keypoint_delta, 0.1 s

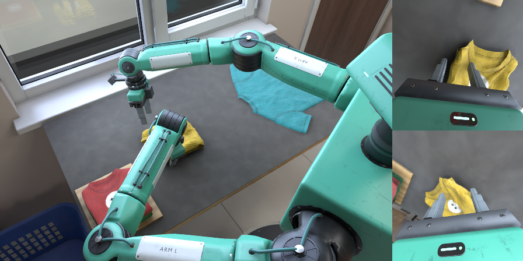R -166 834 763, 16 96 -23, 12 21 97, 56. L -82 892 626, -10 98 15, -55 -18 82, 47. Base. Camera 921, 1 77 64, 100 -2 0

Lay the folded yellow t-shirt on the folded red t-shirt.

R499500501513497500489501500 L500504500500500500500500500 B500500500
